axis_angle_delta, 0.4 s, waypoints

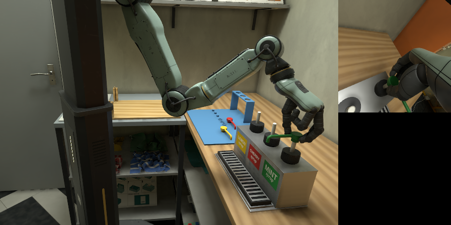R 356 -499 231, -2 1 -100, 14 -99 -1, 26, tips 20 34 149, 31 79 150, 8 79 150, -14 52 68. Base. Camera -309 -800 533, 53 77 -37, 83 -56 3

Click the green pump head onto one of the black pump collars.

position: 0.0 0.1 0.0; rotation: 0.98 0.19 -0.10 0.1; gripper: 2.6; thumb: 0.0 -0.1 0.0; index: 0.0 0.1 0.0; middle: 0.0 0.1 0.0; ring: 0.0 -0.1 0.0
base: 0.0 0.0 0.0
